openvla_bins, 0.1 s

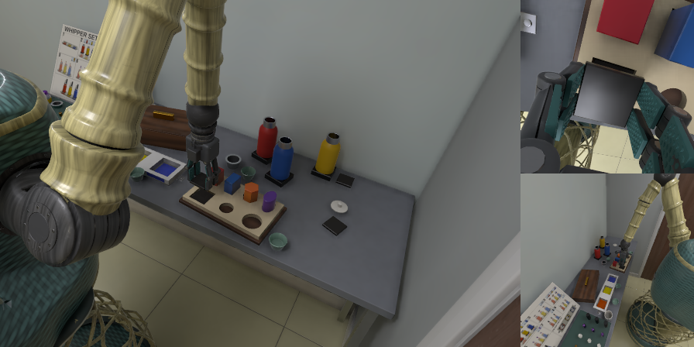R -174 11 1017, -11 75 65, 86 40 -32, 55. Base. Camera 765, 10 -77 -63

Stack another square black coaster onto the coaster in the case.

127 133 131 128 128 128 101 128 128 128
